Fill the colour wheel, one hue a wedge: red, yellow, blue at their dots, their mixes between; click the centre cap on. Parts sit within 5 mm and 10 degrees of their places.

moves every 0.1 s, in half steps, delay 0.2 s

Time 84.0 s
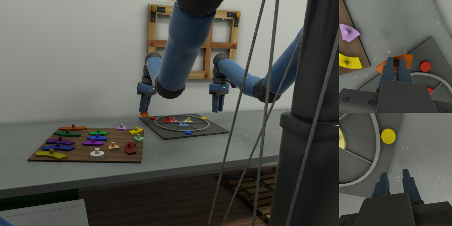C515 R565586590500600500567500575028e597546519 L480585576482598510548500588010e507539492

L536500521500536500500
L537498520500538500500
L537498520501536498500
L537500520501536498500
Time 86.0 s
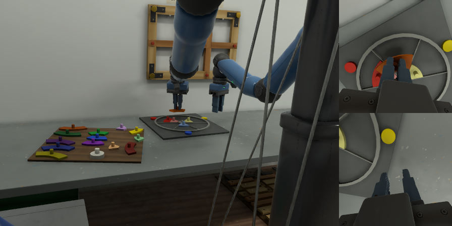C515 R565586590500600500567500575028e597546519 L519585598506598519596500471010e518524506

L502524501501504498500
L500520500
L500514500
L500508500
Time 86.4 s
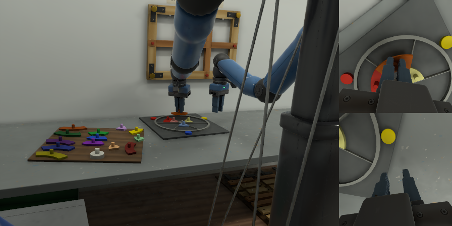C515 R565586590500600500567500575028e597546519 L521590599509598519592500461010e518520509

hold
hold
hold
L499506497499500502500
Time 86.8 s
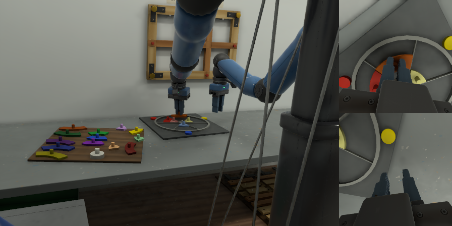C515 R565586590500600500567500575028e597546519 L521592599509598519592499461010e518519509

L499510497501500503500
L499512497
L501510498
L499508497
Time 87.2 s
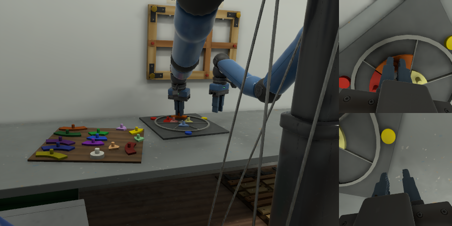C515 R565586590500600500567500575028e597546519 L521594598508598519592500461010e518519509

L500504496
hold
L502500497500500500511
L501500498
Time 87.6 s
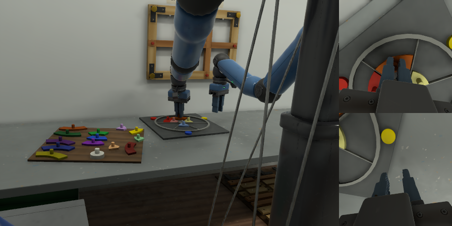C515 R565586590500600500567500575028e597546519 L521595598508598519592501461010e518521508

hold
hold
L498498499
L498486499
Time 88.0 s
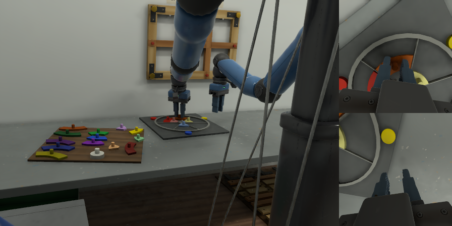C515 R565586590500600500567500575028e597546519 L521595598508598519592501461021e518521508

L501474498
L501464498
R499498497 L499462497
R489500496503500502500 L492466490500498500500
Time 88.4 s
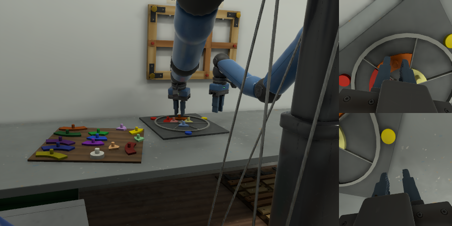C515 R565586590500600500567500575028e597546519 L521590597508598519592501461021e518523507

R474500494505502503500 L483476481500496500507
R452498490506504506500 L468488465500494500500
R433498484507506509500 L454496452500492500500
R419500480508506510500 L445500440498492499500
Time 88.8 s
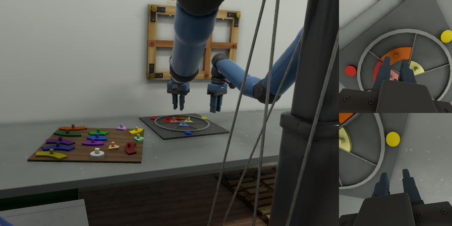C515 R559586589497600503568500574028e596546518 L517585593507598520593501463028e517530502

R413498479509506508500 L441500435498494499500
R410498479508506507500 L441500435500494500500
R410498479507506509500 L441502435500494500500
R410498479508506510500 L439502434500492500500
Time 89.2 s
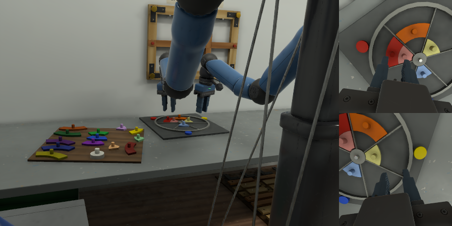C515 R540586584492599509571499570028e589546515 L505585580506598520595500468028e512542490

R410498479509506508500 L440500432499492502500
R412498480509506508500 L442500433497494501500
R412498480509506508500 L441500435498494499500
R410496479509506508500 L439500434500494500500
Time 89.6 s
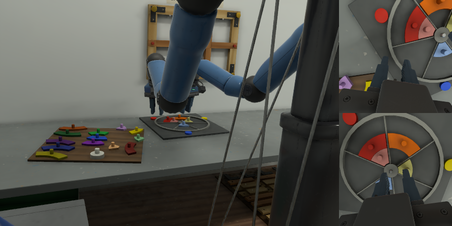C515 R523586581487598515574499567028e583544513 L493585567505598520596501473028e509549481

R410498479509506508500 L440500432500492500500
R410496479508506510500 L441500435500492500500
R413496481509506508500 L441500435499494502500
R420498483509506508500 L445500440499494502500
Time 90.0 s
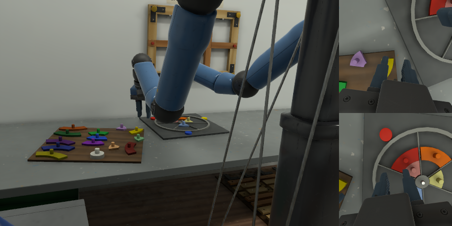C515 R501585576482596523578499563028e572538510 L478585550504598521598500479028e504555469

R429498483509506508500 L453500446498492499500
R447498487508506507500 L465500461498494499500
R466496494506504506500 L478500475499496502500
R485498498 L489500487
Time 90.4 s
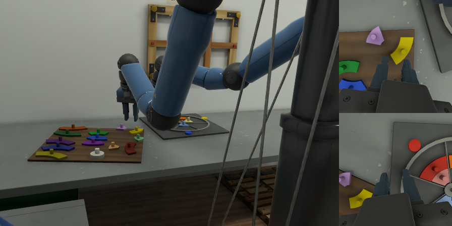C515 R486585572479593530580499560028e565533509 L468585540503598520599500483028e502557463

R497498501502500501500
R500500500
hold
hold
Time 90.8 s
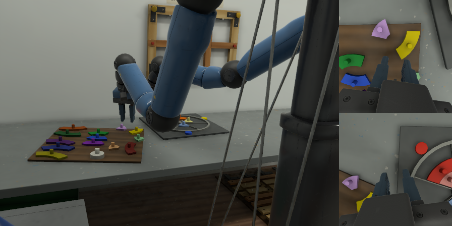C515 R483585572478592532581499559028e562531508 L466585537502598520599501484028e502558461

B499506500
B496516499
B493528498
B491536498
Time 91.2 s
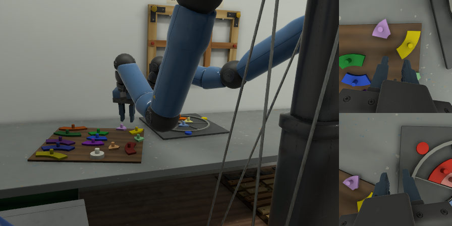C515 R482585571477592532581500559028e562531508 L466585537502598520599501484028e501558461

B491542499
L495500497501500498500 B490543499
B491540499
B492533499
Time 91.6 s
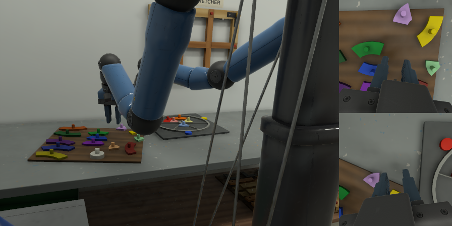C515 R466585560478592532581499558028e545531497 L449585526503598520599501484028e485558450

B494524499
B497513499
L506498501
hold
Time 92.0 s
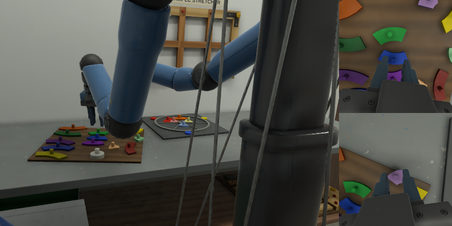C515 R457585554478592532581499558028e537531491 L440585520503598520599500483028e476558444

hold
hold
hold
R498498496
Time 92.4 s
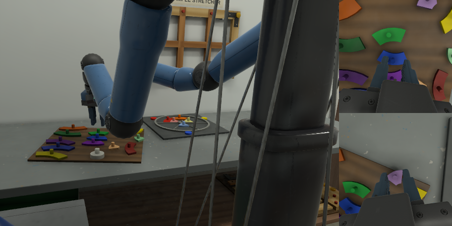C515 R458585555478592532582500558028e536531490 L441585521503598520599501483028e475558444

hold
hold
hold
hold
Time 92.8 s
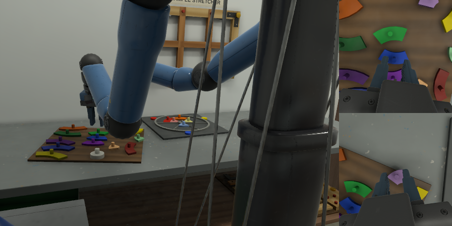C515 R457585555478592532581499558028e536531490 L440585520503598520599500483028e475558444

R499514497 L498514499
R498528496 L497528498
R498538496 L498538496
R497540498499500502500 L498540499501500498500
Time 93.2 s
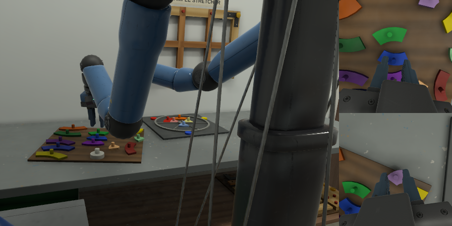C515 R457588554478592532581499558028e536531490 L440588520503598520599500483028e476558443

R498534499 L500536500
R502524501 L500526500
R502514501 L501514498
R501504498
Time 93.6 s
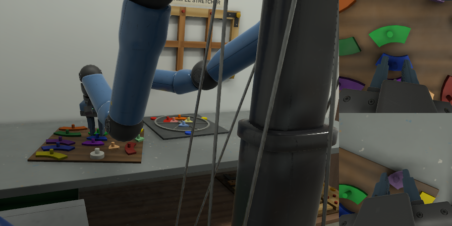C515 R457595554477592532581500558028e535530491 L440596520504598520599500483028e476559441

L500498500
R501500498500500500472 L500498500500500500472
R500500500
hold
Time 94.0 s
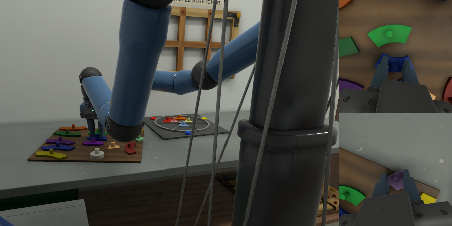C515 R457596554477592532581500558028e535530491 L440597520504598521599500483028e477559441

hold
hold
hold
R500496500 L500496500
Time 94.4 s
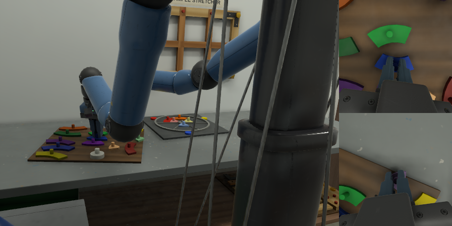C515 R457596554477592532582500558010e535530491 L440597520504598520599500483011e477559441

R500484500 L500484500
R500472500 L500470500
R501462498 L500460500
R503456499500498500500 L500458500
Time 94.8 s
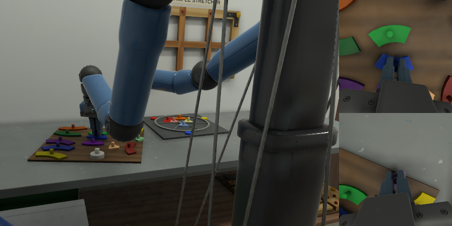C515 R457594554477592532581500558010e535530490 L440594520504598521599500483010e476559441

R508462502500492500500 L500464500
R516474505500482500500 L503474499
R527488509500472500500 L512486503500498500500
R539496513500468500500 L526496508500496500500
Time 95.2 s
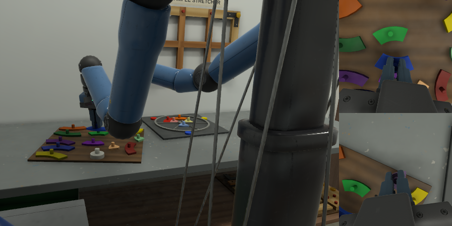C515 R459585555475592530577500563010e538533490 L440586520504598521599500483010e475558444

R548500516500466500500 L548500514500496500500
R553500517500464500500 L567500520500494500500
R554500518500464500500 L581498524500494500500
R554500518500464500500 L587498525500494500500
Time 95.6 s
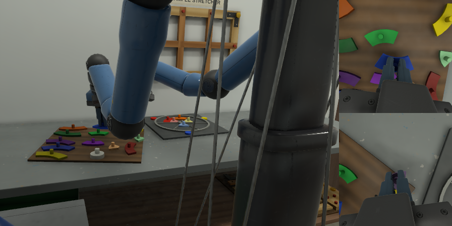C515 R468585558468592523558500581010e547539492 L450585523503598521599500487010e479559444

R554500518500464500500 L587500525500494500500
R555500516500466500500 L589500526500494500500
R554500518500466500500 L588500528500494500500
R555500516501464498500 L588500528501494498500
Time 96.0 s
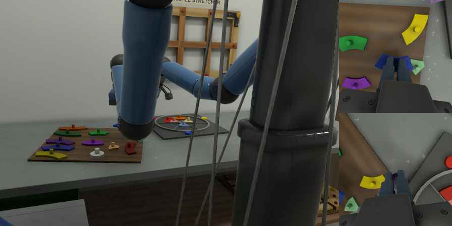C515 R479585561463592515537500593010e553542494 L466585528501598521600500491010e484559445

R557498517501464498500 L589500526501494498500
R557498517500464500500 L589498526500494500500
R554500518498466499500 L589498526500494500500
R554500518498466499500 L587498525501494498500
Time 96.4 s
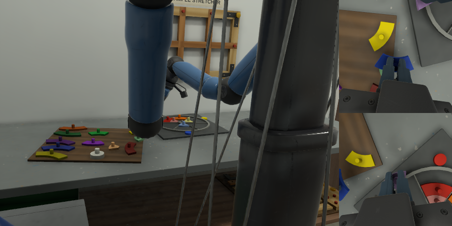C515 R493585566461592503508500600010e561543499 L488585535500598521600500497010e492558449

R557500517500464500500 L587500525501494498500
R557500517500464500500 L586498527500494500500
R552498514500466500500 L581498524500494500500
R546500513500466500500 L573498521501494498500
